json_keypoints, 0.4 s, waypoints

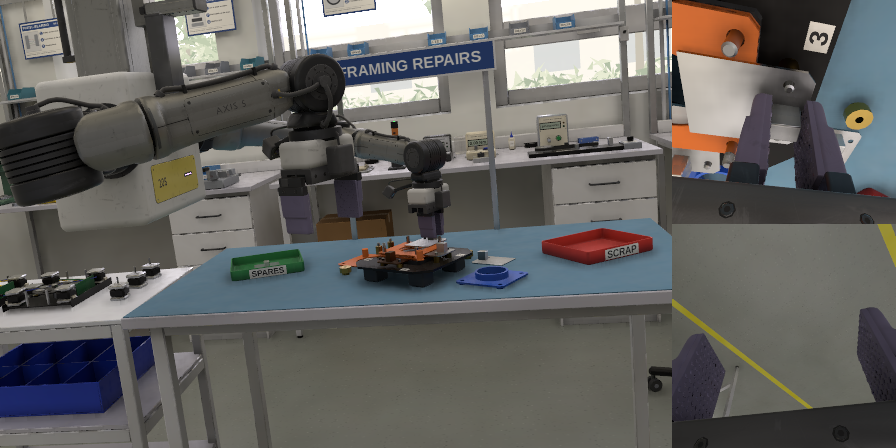R 470 -400 257, 0 0 -100, 47 88 0, 94. L 556 297 84, 0 0 -100, 52 85 0, 19. Base. Camera 677 -1312 412, -21 96 -18, 98 19 -12
{"right": {"points": [469.8, -400.7, 377.0, 443.1, -450.6, 256.8, 496.9, -350.1, 257.2]}, "left": {"points": [555.4, 297.0, 203.6, 565.8, 313.8, 83.6, 545.2, 280.1, 83.5]}, "base": [0.0, 0.0, 0.000]}

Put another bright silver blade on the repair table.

{"left": {"points": [555.5, 297.1, 211.6, 560.8, 305.4, 91.5, 550.2, 288.5, 91.6]}, "base": [0.2, -0.1, 0.000]}
